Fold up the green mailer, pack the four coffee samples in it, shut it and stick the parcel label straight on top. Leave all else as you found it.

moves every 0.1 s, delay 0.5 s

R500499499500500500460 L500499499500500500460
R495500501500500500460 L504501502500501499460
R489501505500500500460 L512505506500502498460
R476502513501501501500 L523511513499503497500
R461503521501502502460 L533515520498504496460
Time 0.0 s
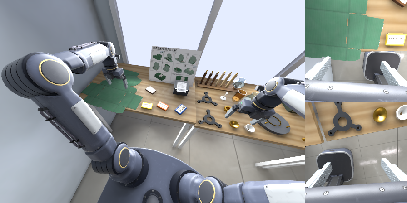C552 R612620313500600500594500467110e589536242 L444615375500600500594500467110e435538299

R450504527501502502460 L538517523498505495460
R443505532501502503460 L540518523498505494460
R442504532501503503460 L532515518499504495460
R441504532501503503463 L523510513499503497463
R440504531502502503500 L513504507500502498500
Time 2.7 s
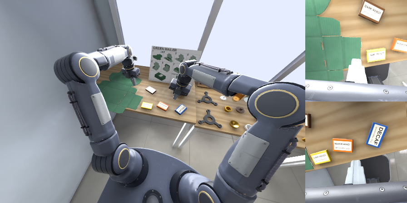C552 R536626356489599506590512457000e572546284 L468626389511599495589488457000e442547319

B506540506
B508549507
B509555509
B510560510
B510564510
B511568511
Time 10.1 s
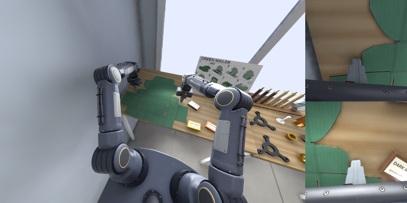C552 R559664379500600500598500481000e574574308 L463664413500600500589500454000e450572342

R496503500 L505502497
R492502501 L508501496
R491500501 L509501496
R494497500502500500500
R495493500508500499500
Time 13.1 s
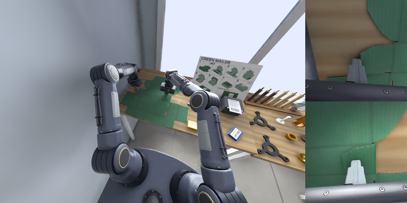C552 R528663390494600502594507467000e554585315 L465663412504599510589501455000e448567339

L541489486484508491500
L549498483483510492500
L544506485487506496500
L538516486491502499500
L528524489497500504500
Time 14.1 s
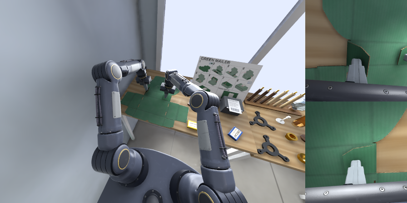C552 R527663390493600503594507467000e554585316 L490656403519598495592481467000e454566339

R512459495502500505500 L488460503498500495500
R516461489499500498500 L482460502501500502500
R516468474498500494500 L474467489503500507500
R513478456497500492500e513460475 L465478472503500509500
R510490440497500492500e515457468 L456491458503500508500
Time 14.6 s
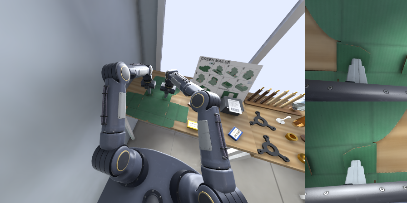C552 R527662389491600503594510467000e556583315 L494662401509599497594490467000e461566339

R509501432498500493500e514459464 L452501452502500507500
R510513427e515463463 L448512449
R511522422499500498500e516469464 L445521446500500502500
R509521436 L456520455
R504510467 L480510477
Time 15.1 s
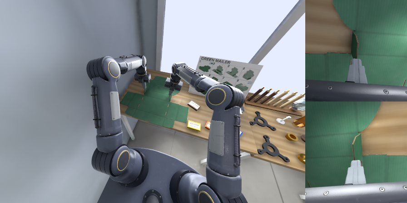C552 R534645379493600503594507467000e563566305 L482645397506600498594493467000e454555330

L496502495
hold
hold
R507514478499492500500 L486513486500508500500
R512528461500486500500 L474527475500514500500
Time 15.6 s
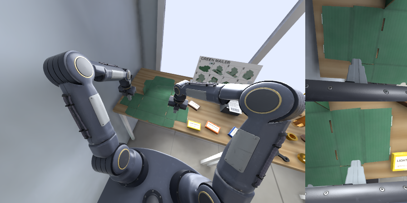C552 R539650345500600501594500467000e571547287 L457650374500600500594500467000e440543313

R508530464500489500500 L478529475500511500500
R501523479 L490523483
R498516491 L497516491
R498510497 L500510496
R496505500 L504504497
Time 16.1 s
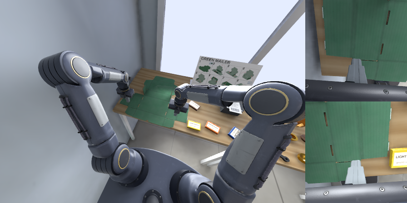C552 R539652340500600501595500468000e572547285 L454652371500600500594500465000e439543312

R493502502 L508502496
R493500502 L507501497
R495497501502500501500
R495494501508500499500
R495490501515500498500
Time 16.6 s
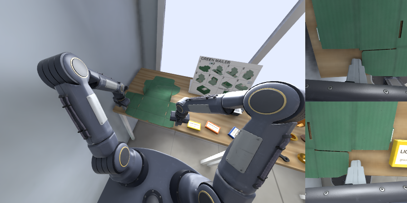C552 R541665328500600500598500480000e572548287 L446665362500600500589500454000e436545314

R493487501517505498500
R492486501515511498500
R490484501510515500500 L502501499
R487483502504515503500 L501500499
R480483506499507508500
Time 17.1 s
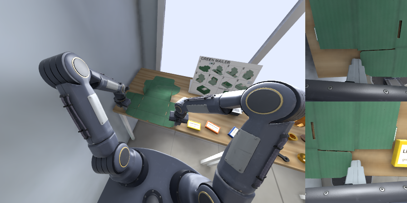C552 R540665328502600504598499479000e569546286 L447665361499600500589501454000e437545314

R471482510496498514500 L501500499
R461487515494492517500
R452496518493491518500
R456508515493494513500
R462516512494497507500
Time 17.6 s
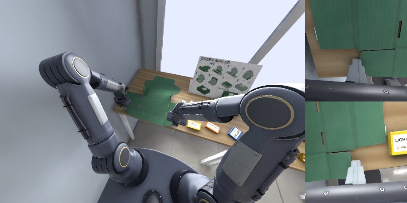C552 R537658329509597522592500460000e559539276 L447665362499600500589501454000e437545314

R473523508495499499500
R484524505496500493500
R493518501497500492500 L504501498
R499509500498500493500 L505501498
R501503499 L506499497
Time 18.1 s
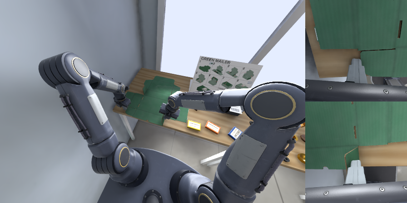C552 R518654336484598510593519467000e567545285 L447665361499600500589501454000e437545314

L506497497501500499500
L506493497507500496500
L506490498513500492500
L507488497514495491500
L508487496512489493500
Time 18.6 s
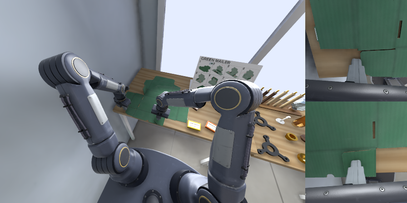C552 R510663338491600503594509467000e555552295 L447665361499600500589501454000e437545314

L509485494508485495500
L512484493502485496500
L519483491493493495500
L529483489487502492500
L542488485484508491500
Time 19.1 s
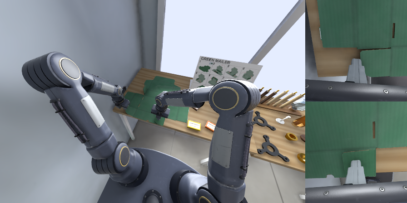C552 R511663339494600502594507467000e555552295 L448662361506599515590501457000e434541307

L550498483483510492500
L545507485486507495500
L539516486491502498500
L527523489497500503500
L517524493501500508500
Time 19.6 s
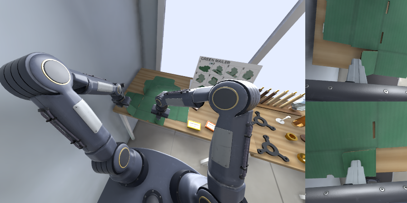C552 R511663339494600502594507467000e555552295 L454653359511598516596493473000e435537298

L508518496503500509500
L503509499503500507500
L500504499
L500503499501500501500
hold
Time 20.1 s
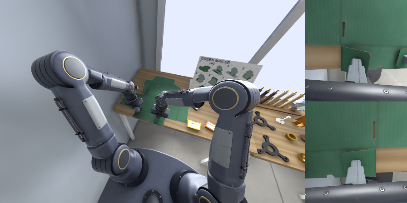C552 R510663339493600502594507467000e554552295 L475659351517598494593482467000e440541310

hold
R503488498502500505500e519494493 L498487500498500494500
R507471497503500510500 L496471500496500490500
R514459495502500505500 L489460502498500495500
R517461490499500498500 L485461507501500503540
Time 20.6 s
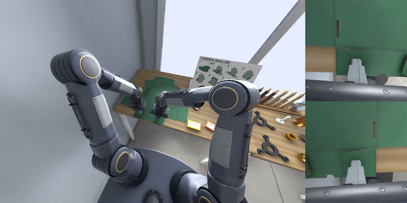C552 R510663339493600503594507467000e554552295 L477663351507600498594493467000e447542313

R512472477495500494500 L489471523503500508540
R505485464493500492500 L497485539504500510540
R500498463492500493500 L505500546503500508540
R499508468492500495500 L509509547502500506540
R501516480 L511517545501500503540
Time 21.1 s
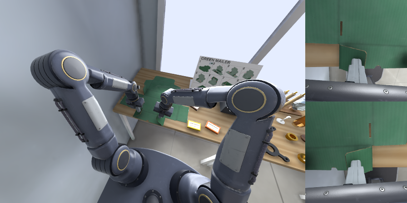C552 R513653338486599505593515467000e564547289 L475653351514599495593485467000e440539306

R502520492 L511523541501500501540
R503520498 L508530527501500500540
R503517500 L504534514501500500540
R503510500 L502531505501500500526
L501523501
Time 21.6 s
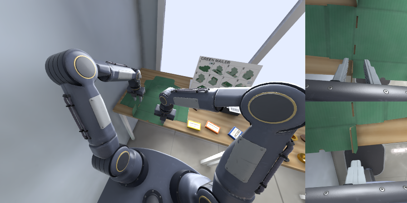C552 R516647322497600493594501467000e563542282 L474647371501600499594499467040e447542314

L500518499
R500500499 L499517498
L499519498
hold
hold
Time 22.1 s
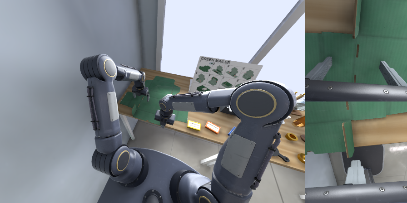C552 R517656321497600492594500467000e561545285 L478663384500600500594500467109e453553329

hold
hold
hold
hold
R500499503
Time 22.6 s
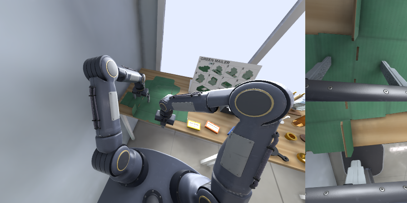C552 R517657321497600492594500467000e561545287 L478665385500600501594500466109e453555331

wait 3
R502499507
R504498513
R505495515499500500500
R504492512498499501500
R504489513497500501500
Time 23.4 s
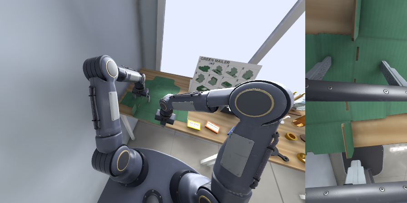C552 R517656322497600492594500467000e561545287 L478665385500600501594500467109e453555331

R505488515497500501500
R506488518497500501500
R506488520497500501500
R507489522497501501500
R507491524497501502500
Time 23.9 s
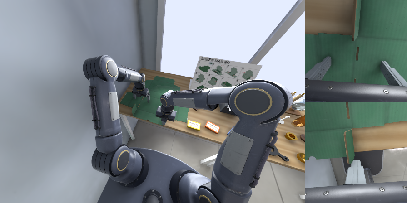C552 R518655326497600491594500467000e562546289 L478665385500600501594500467109e453555331

R508494525497500502500
R508498526497500501500
R508501526496500501500
R509504526496501501500 L499519498500500500500
R508507524496501501500 L499518498506500498500
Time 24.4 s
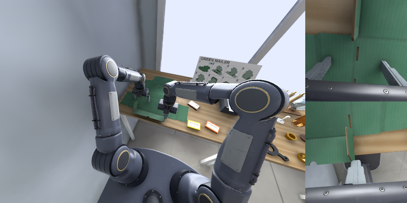C552 R521647334494598483595500467000e565549292 L478665385500600501594500467109e454555331

R506508519497500501500 L499517498512500496500
R504507512 L499517498515500495500
R502505508 L499517498515500495500
L499517498515500495500
L499517498515500496500
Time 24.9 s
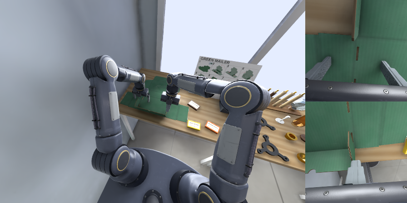C552 R525646346491596475594500467000e565557299 L478665385501600501594500467109e453555331

L499517498513500496500
R501501503501500500500 L499517498511500496500
R503494510505500498500 L499517498506500498500
R506487519509500497500 L499518498
R509488532511500496500e499499500
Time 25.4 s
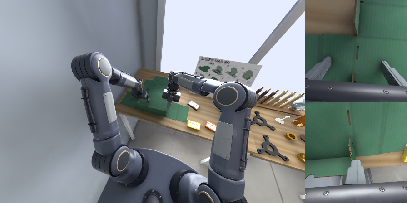C552 R527648352490596472594500467000e565562304 L478664385509597524594500467109e451548324

R514495543512500496500
R516500549513500496500
R517500550513500495500
R517499551512500495500
R517500550512500496500
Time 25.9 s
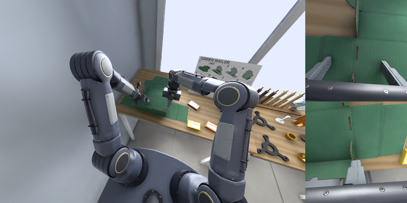C552 R529645355492597479594500467000e564560302 L477664385516588545594500467109e454545321

R515504545512500496500
R513508540510500497500
R509516529506500498500
R506523518
R504525511
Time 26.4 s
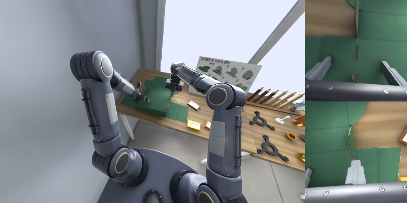C552 R537644381501600501594500467000e561567308 L478664385516588544594500467109e454546321

R503521508
R501513505
hold
hold
hold
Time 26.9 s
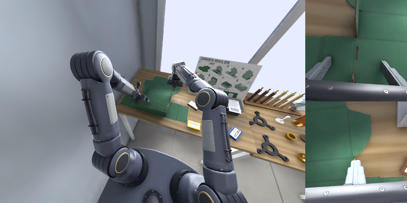C552 R544650398505599515594500467000e558580314 L477664385516588544594500467109e454546321

hold
hold
R500501500
hold
hold
hold
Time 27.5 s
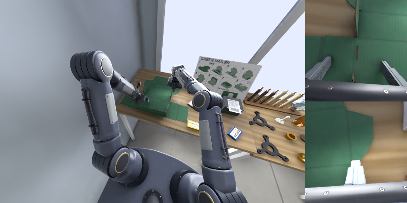C552 R544656400505599515594500467000e557584316 L478664385516588544594500467109e454546321

R498501495
R496501490
R495496489501499500500
R496492490502500500500
R495490488502500499500
R494489486502500499500
R493489483502499499500
R493489481502499499500
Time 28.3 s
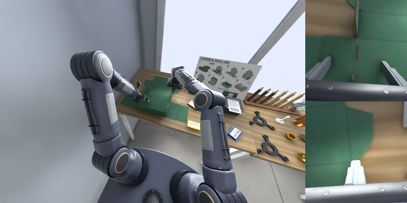C552 R544656398505599515594500467000e558581315 L477664385516588544594500467109e454546321

R492490478502500499500
R491492477502500499500 L499518498498500501460
R491496476502500499500e502480483 L499516498499500501460
R490498475503500498500 L499514498499500501460
R490501474503500499500 L499512498500500500460
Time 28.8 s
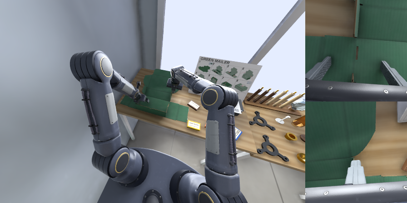C552 R542650393507597521594501467000e560569309 L477664385516588544594500467109e453546321

R491505474502499499500 L497510498501500500460
R492508477502499499500 L498510498501500500460
R493509481502500499500 L498509498500499500460
R495508487 L498509498500499500460
R498507493 L499509498500500500460
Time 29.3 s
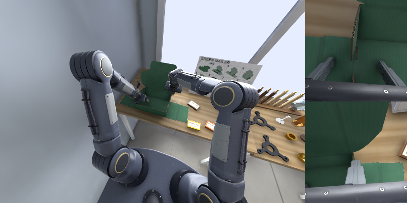C552 R538645382509595528594501467000e560557299 L478663384516588544594500467091e453545320

R501503499 L499509497500500500460
R502500503
R502500504 L498509498
hold
hold
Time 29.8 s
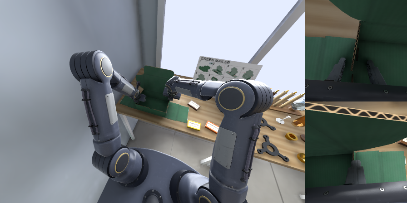C552 R535647372511594533595501468000e557550293 L477663384516588545594500467047e454545320

R505496492497501500500 L499511497
R511492483494501502500 L499513497
R524495475491500503500 L499514497
R536503472489499503500
R543511472489497503500
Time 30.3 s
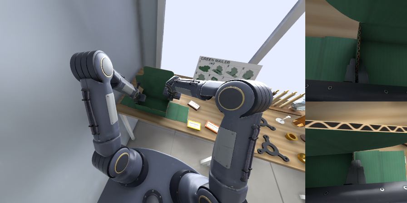C552 R535647372510594532595501468000e558550293 L478663384516588545594500467002e454545320

R543515474490495503500
R543516474490493503500
R543518474490493503500
R537521479491494502500
R526525484493496501500
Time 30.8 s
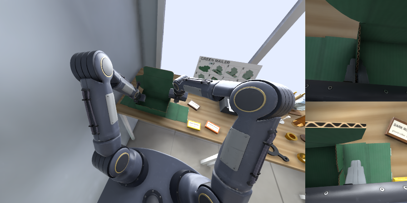C552 R544646362507598521595500467000e567548289 L477664385516588545594500467002e454545320

R514527491
R504525497499499500500
R496517501e502509509
R494508502
R494502502
